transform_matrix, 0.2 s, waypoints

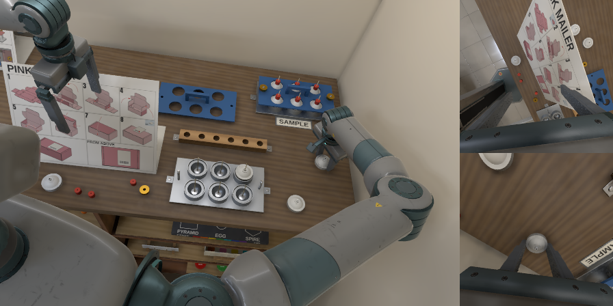R 730 -466 19, 18 -18 -97, 71 71 0, 54. L 435 200 290, -1 0 -100, 100 0 -1, 128. Base. Camera 25 -244 950, 54 8 -84, 32 -94 12
right matrix: -0.686 0.705 0.181 0.730 0.681 0.709 -0.182 -0.466 -0.257 -0.001 -0.966 0.019; gripper: 0.054
left matrix: -0.001 1.000 -0.005 0.435 1.000 0.001 -0.003 0.200 -0.003 -0.005 -1.000 0.290; gripper: 0.128
base: 0.000 0.000 0.000

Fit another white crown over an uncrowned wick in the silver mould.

right matrix: -0.686 0.705 0.180 0.730 0.681 0.709 -0.182 -0.465 -0.256 -0.002 -0.967 0.030; gripper: 0.044
left matrix: -0.001 1.000 -0.005 0.435 1.000 0.001 -0.004 0.200 -0.004 -0.005 -1.000 0.290
